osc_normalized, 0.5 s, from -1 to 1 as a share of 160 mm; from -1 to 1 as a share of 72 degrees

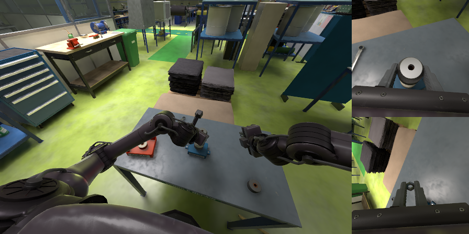R 521 -183 204, 72 7 -69, -58 -47 -66, 15. L 504 1 176, 65 -33 -68, -45 -89 0, 53. Base. Camera 133 21 647, 67 20 -72, 29 -96 0

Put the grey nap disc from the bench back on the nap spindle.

[-0.001, 0.003, 0.001, 0.000, 0.000, 0.000, 0.99, 0.008, -0.015, -0.030, 0.005, 0.002, -0.010, 0.19, 0.000, 0.000, 0.000]
